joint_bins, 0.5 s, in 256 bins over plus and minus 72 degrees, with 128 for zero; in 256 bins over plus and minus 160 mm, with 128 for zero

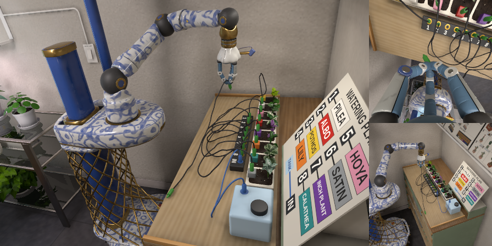R joints -62 60 -92 89 63 96 79, 519 141 240, -4 8 -100, -29 -96 -7, 0, tips 0 -8 146, 5 2 148, -8 3 149. Torso joints 582. Base. Camera 691 -910 661, -31 81 -50, 95 29 -11

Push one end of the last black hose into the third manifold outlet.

152 152 135 88 129 125 161 53 128 128 128 128 128 128 128 128 128 126 128 128 128
